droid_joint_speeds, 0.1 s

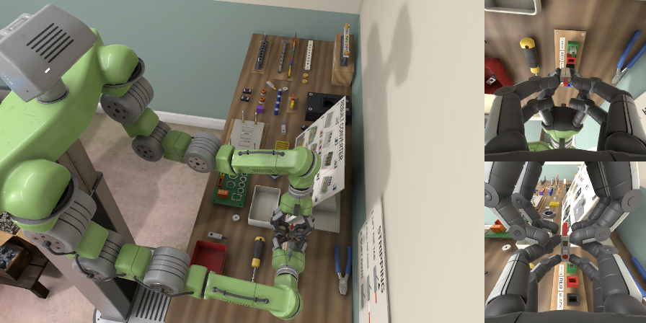R joints 1 13 57 14 103 -106 26, 593 31 955, 2 94 -35, 100 -1 3, 10, tips 18 -13 146, 18 14 146, -18 13 146, -18 -14 145. L joints -9 16 64 30 70 -134 -114, 594 31 982, 0 -34 -94, 100 1 0, 18, tips 18 17 131, 18 -17 130, -18 -26 130, -18 14 130. Torso joints 718. Base. Camera 532 -526 1990, -10 62 -78, 99 17 0

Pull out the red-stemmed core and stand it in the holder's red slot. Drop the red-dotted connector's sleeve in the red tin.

[0.00, -0.02, 0.02, 0.01, 0.00, 0.00, 0.01, 1.00, 0.000, 0.000, 0.000, 0.000, 0.000, 0.000, 0.000, 0.000, 0.000, 0.000, 0.000, 0.000, 0.01, 0.01, -0.01, 0.00, 0.03, -0.01, -0.04, 0.91, 0.000, -0.013, 0.000, 0.000, 0.013, -0.001, 0.000, 0.000, 0.000, 0.000, -0.014, 0.000, 0.000, 0.000, 0.000, 0.00]
